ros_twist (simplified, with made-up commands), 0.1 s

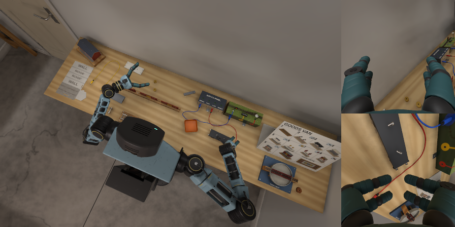R 295 -455 86, 31 -28 -91, 85 -33 40, 21, tips 19 -19 109, 19 18 109, -19 18 109, -19 -19 109. L 446 223 303, 80 -59 -7, -58 -74 -35, 112, tips 19 66 131, 19 -66 131, -19 -66 131, -19 66 131. Base. Camera 52 -125 1294, 23 9 -97, 39 -92 1

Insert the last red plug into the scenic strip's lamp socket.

right_twist: {linear: {x: -0.076, y: -0.074, z: 0.005}, angular: {x: 0.28, y: -0.05, z: -0.72}}
right_gripper: {position: 0.021}
right_thumb: {thumb_x: 0.000, thumb_y: 0.000, thumb_z: 0.000}
right_index: {index_x: 0.000, index_y: 0.000, index_z: 0.000}
right_middle: {middle_x: 0.000, middle_y: 0.000, middle_z: 0.000}
right_ring: {ring_x: 0.000, ring_y: 0.000, ring_z: 0.000}
left_twist: {linear: {x: 0.000, y: 0.000, z: 0.000}, angular: {x: 0.00, y: 0.00, z: 0.00}}
left_gripper: {position: 0.112}
left_thumb: {thumb_x: 0.000, thumb_y: 0.000, thumb_z: 0.000}
left_index: {index_x: 0.000, index_y: 0.000, index_z: 0.000}
left_middle: {middle_x: 0.000, middle_y: 0.000, middle_z: 0.000}
left_ring: {ring_x: 0.000, ring_y: 0.000, ring_z: 0.000}
cmd_vel: {linear: {x: 0.000, y: 0.000}, angular: {z: 0.00}}
